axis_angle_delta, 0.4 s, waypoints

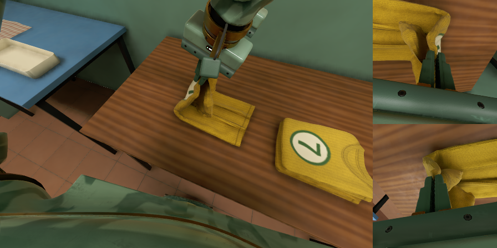R 611 10 186, 3 27 -96, -26 -93 -27, 3. L 454 45 197, 20 23 -95, 26 93 27, 4. Base. Head 14 60. Camera 191 16 422, 48 12 -87, 24 -97 0

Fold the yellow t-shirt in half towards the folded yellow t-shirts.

right position: 0.1 -0.6 -0.2; rotation: 0.97 -0.20 -0.15 0.5; gripper: 0.3
left position: 0.0 -0.7 -0.1; rotation: 0.94 -0.34 0.04 0.4; gripper: 0.4
base: 0.0 0.0 0.0
head: -0.2 0.0
